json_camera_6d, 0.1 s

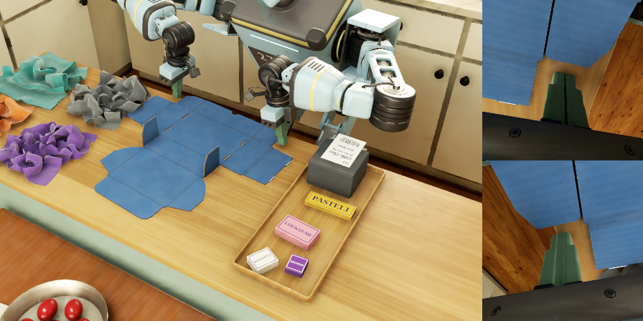R -199 -208 1738, -10 70 71, -59 53 -60, 0. L 115 -58 1556, 12 81 57, 59 -52 61, 0. Base. Camera 987, -1 -76 -65
{"right": {"position": [-0.199, -0.208, 1.738], "rotation": [0.798, 0.485, -0.359, -0.594, 0.530, -0.605], "gripper": 0.000}, "left": {"position": [0.115, -0.058, 1.556], "rotation": [-0.795, -0.264, 0.545, 0.593, -0.523, 0.612], "gripper": 0.000}, "base": [0.000, 0.000, 0.000]}

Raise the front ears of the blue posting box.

{"right": {"position": [-0.198, -0.203, 1.743], "rotation": [0.798, 0.484, -0.359, -0.594, 0.534, -0.602], "gripper": 0.000}, "left": {"position": [0.114, -0.052, 1.561], "rotation": [-0.793, -0.264, 0.549, 0.595, -0.528, 0.606], "gripper": 0.005}, "base": [0.000, 0.000, 0.000]}
